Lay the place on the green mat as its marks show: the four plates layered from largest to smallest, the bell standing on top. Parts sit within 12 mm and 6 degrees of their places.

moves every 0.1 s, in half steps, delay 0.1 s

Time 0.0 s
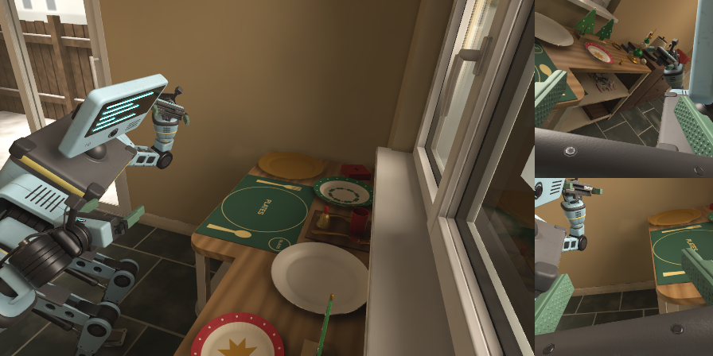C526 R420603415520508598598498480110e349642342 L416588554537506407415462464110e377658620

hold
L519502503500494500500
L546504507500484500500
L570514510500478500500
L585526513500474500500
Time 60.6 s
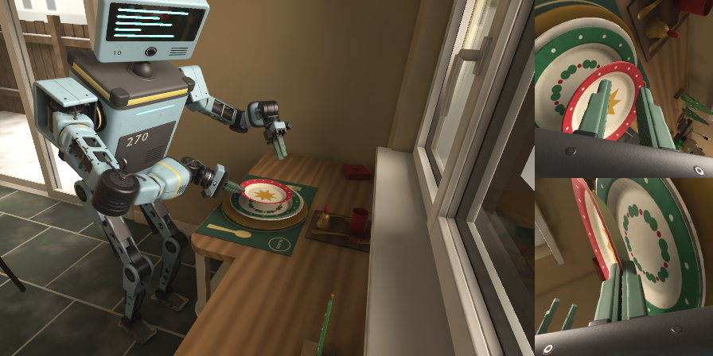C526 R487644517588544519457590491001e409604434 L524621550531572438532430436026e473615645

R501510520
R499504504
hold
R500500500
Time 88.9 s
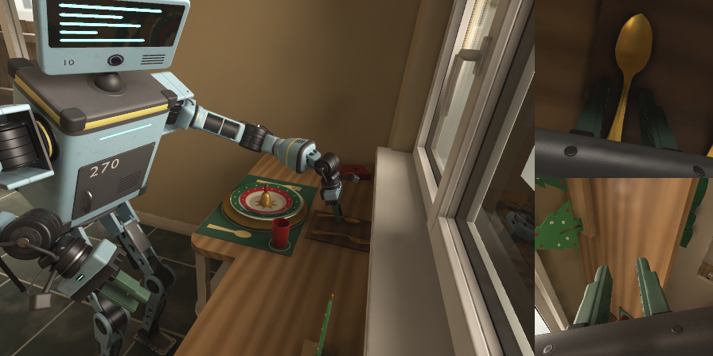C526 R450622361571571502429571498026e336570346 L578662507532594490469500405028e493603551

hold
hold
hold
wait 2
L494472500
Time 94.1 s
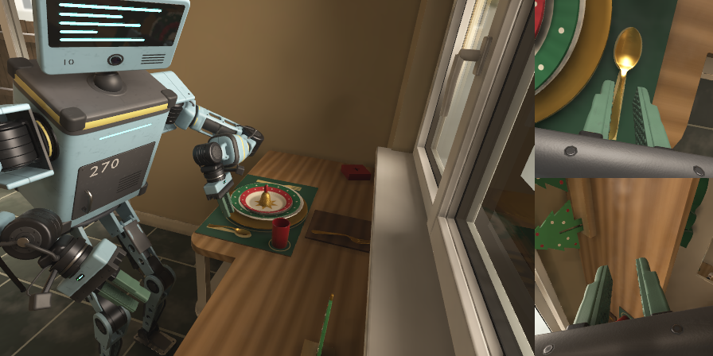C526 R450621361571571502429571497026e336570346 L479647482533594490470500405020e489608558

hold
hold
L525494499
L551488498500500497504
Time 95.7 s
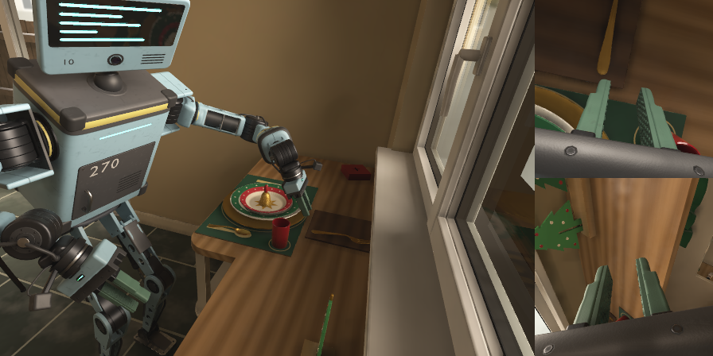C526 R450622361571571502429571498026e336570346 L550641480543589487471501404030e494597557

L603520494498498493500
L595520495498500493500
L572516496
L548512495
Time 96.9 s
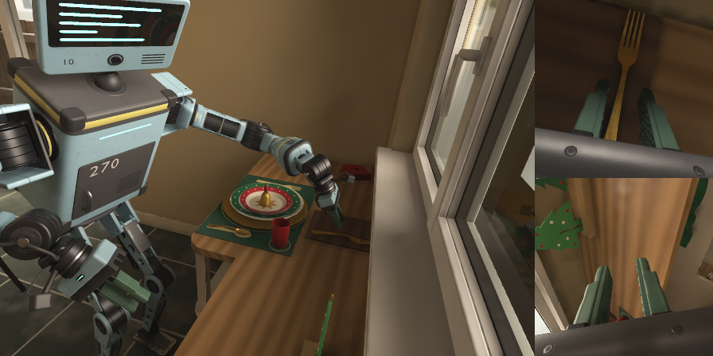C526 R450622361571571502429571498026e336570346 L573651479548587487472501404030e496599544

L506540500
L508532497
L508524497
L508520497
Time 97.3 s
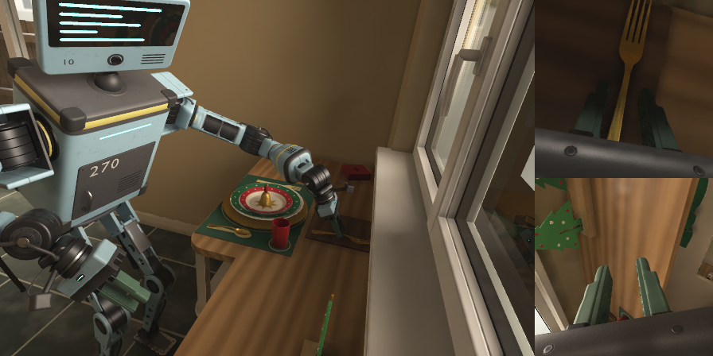C526 R450622361571571502429571498026e336570346 L574659479548587486472500404030e495602542

L507512498
L503504500
hold
hold
L500500500500500500469
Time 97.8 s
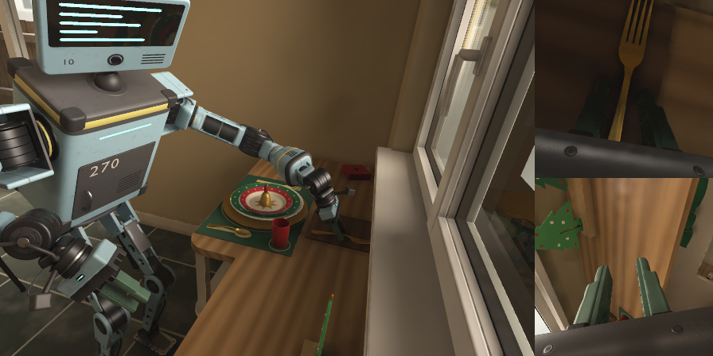C526 R450622361571571502429571498026e336570346 L575661479548587486472500404030e494603540

L500500500
hold
hold
hold
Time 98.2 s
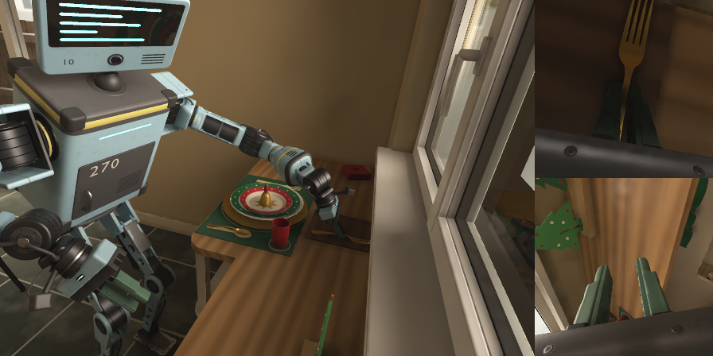C526 R450622361571571502429571498026e336570346 L575661479548587486472500404007e494603540

hold
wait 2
L497474503
L493448510
L487426526e508466548
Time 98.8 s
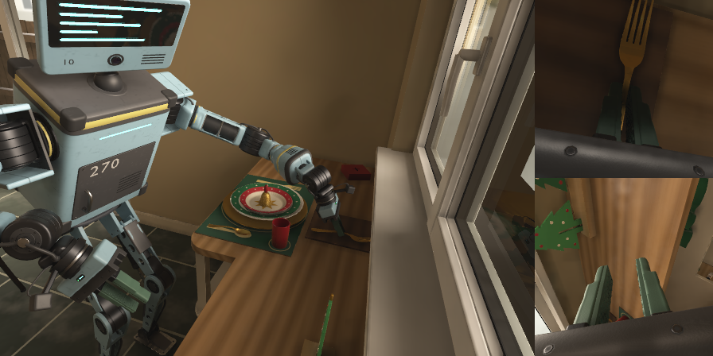C526 R450622361571571502429571498026e336570346 L575656480548586486472500404006e495601543

L478422542
L469432561
L461452575
L454476585
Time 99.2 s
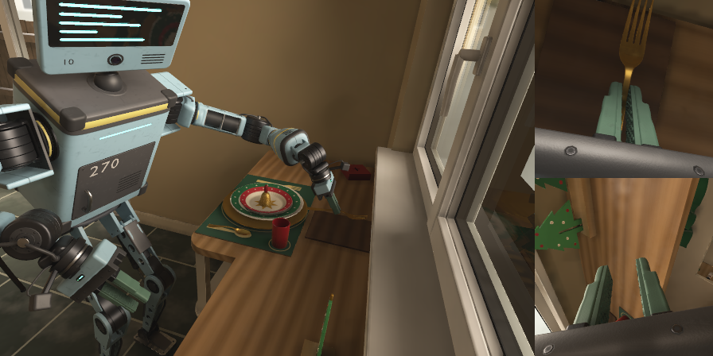C526 R450622361571571502429571498026e336570346 L569642490548586486472500404006e495596555

L450492593
L449500594
L449502594500502503500
L450502593
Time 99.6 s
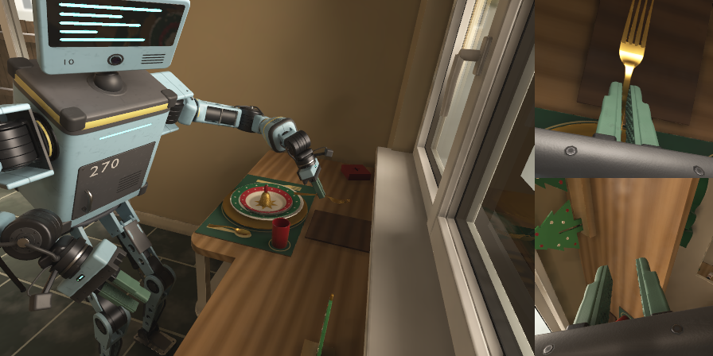C526 R450622361571571502429571498026e336570346 L558640510548586486472500404006e487592577

L451502594
L451502591
L450500593
L450500593
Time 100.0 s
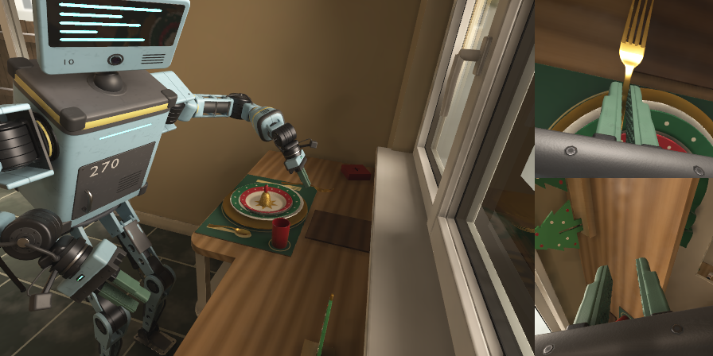C526 R450622361571571502429571498026e336570346 L546640533548587486471500404006e471580600

L451502591
L451504591500502500500
L451506591e429438538
L453520587
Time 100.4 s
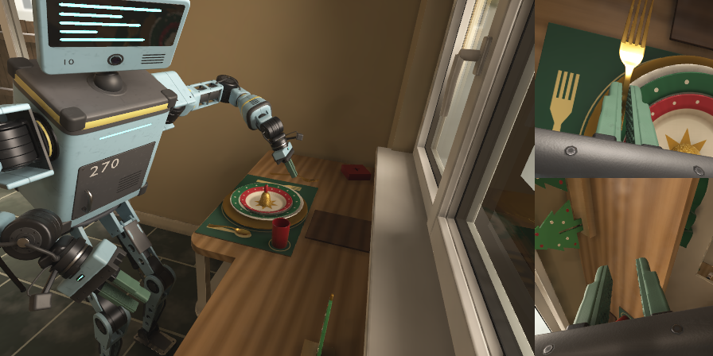C526 R450622361571571502429571498026e336570346 L537640551548586486470501405006e460569608

L455538581
L461552572500500503500
L469556561
L478546545
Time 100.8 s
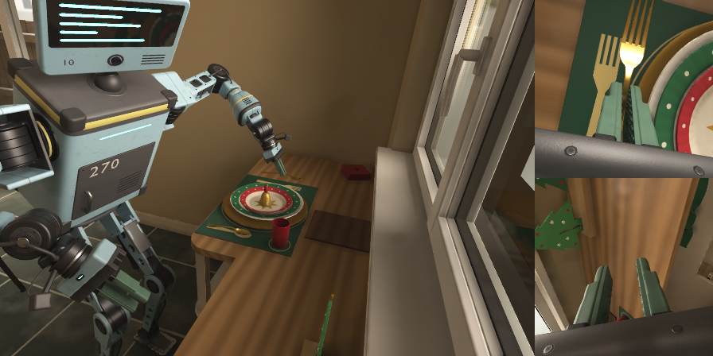C526 R450621361571571502429571498026e336570346 L527649568547587485470500405006e449559613

L486530530
L492514514
hold
L500500500
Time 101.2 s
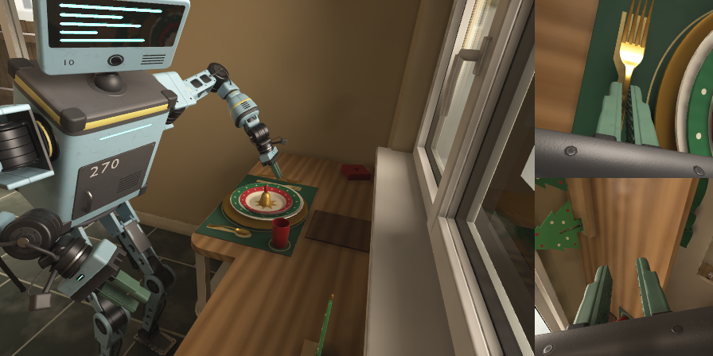C526 R450622361571571502429571498026e336570346 L524655574547587486470500405006e447558613

hold
L501502499
L501516499501500501500
L501528499
L501532501501498501500
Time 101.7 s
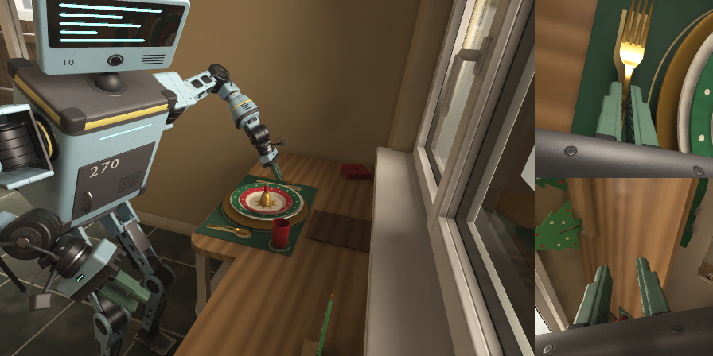C526 R450622361571571502429571498026e336570346 L524657573547587486470501405006e448559613

L500526500
L500514500
hold
L500502500501500501500
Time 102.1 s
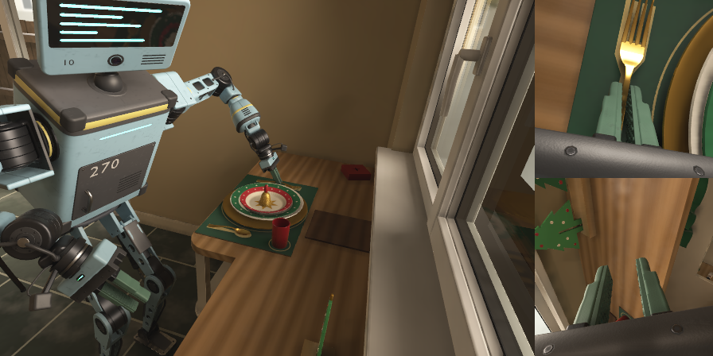C526 R450622361571571502429571498026e336570346 L525662573547587487471501404006e451562612

hold
hold
L500502500500500500515
hold
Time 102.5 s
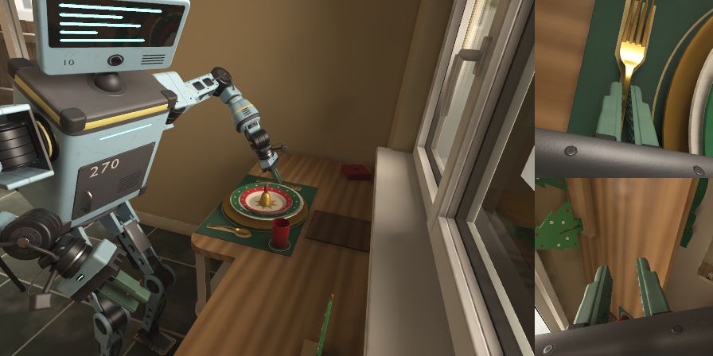C526 R450622361571571502429571498026e336570346 L525662573546588487471501404006e451562612

hold
hold
L500496500
L500478500
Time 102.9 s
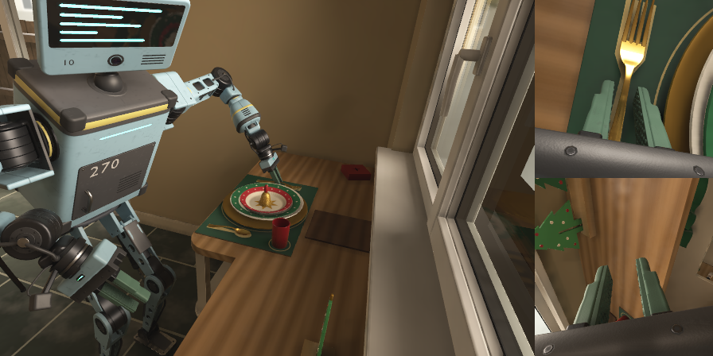C526 R450622361571571502429571498026e336570346 L525662573546588487471501404021e451562612

L499456501500500500505
L490432505
L482416508500500500526
L471412517e439442507
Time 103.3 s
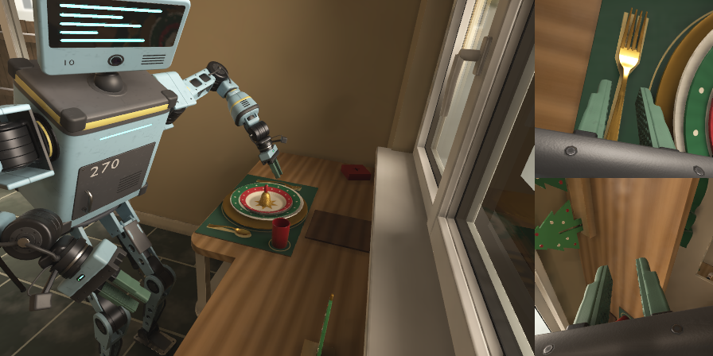C526 R450622361571571502429571498026e336570346 L523650574547588487471501404033e447557613

L460416523500500500539
L456424524
L459434524500500500523
L468450520
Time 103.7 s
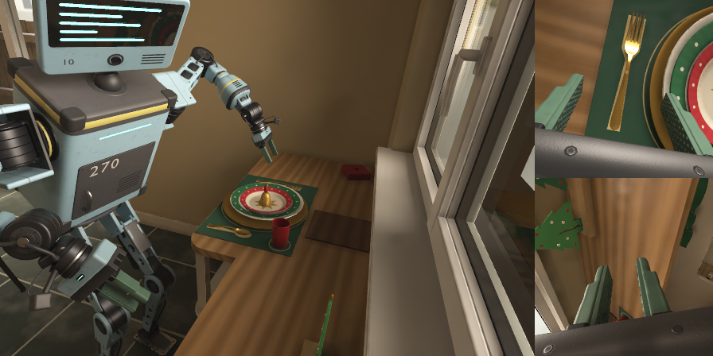C526 R450622361571571502429571498026e336570346 L513631580547587487471502404089e429540613

L478466512
L489484506
hold
hold
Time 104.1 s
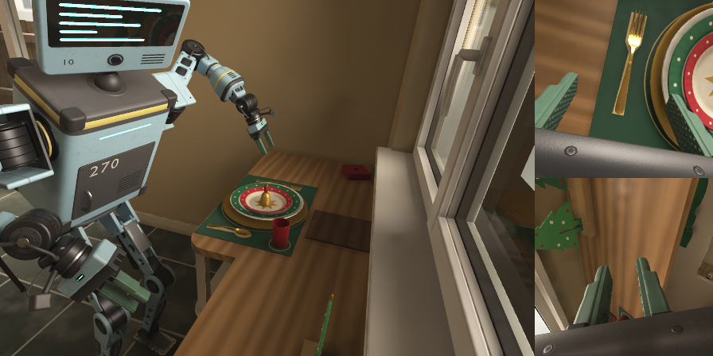C526 R450622361571571502429571498026e336570346 L510626581547587487471502404089e424537612

hold
hold
hold
hold
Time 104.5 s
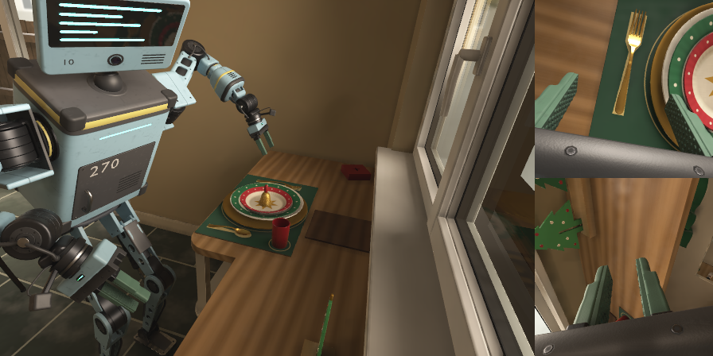C526 R450622361571571502429571498026e336570346 L510626581547587487471501404089e424537612

hold
hold
hold
hold
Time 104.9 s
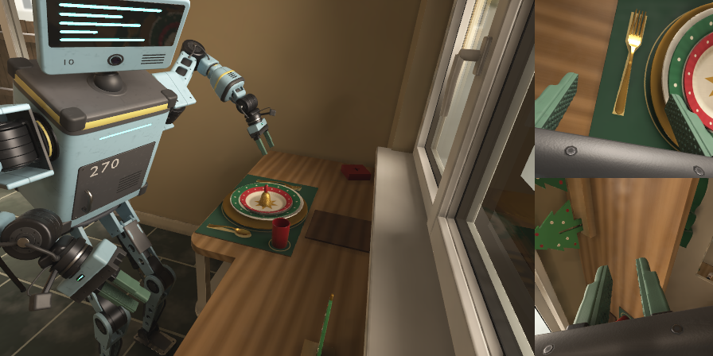C526 R450622361571571502429571498026e336570346 L510626581547587487471501404089e424537612

done
